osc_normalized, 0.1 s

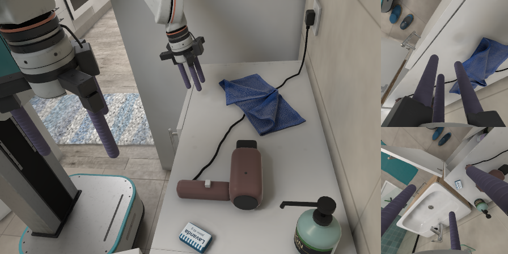R 566 -347 285, 0 0 -100, 0 100 0, 116. L 650 110 75, 20 -4 -98, 57 82 8, 40. Camera 818 -636 563, -21 73 -65, 98 16 -13

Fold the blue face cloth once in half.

[-0.004, 0.003, 0.003, 0.000, 0.000, 0.000, -1.00, 0.063, 0.001, -0.016, 0.076, -0.041, -0.070, 0.31]
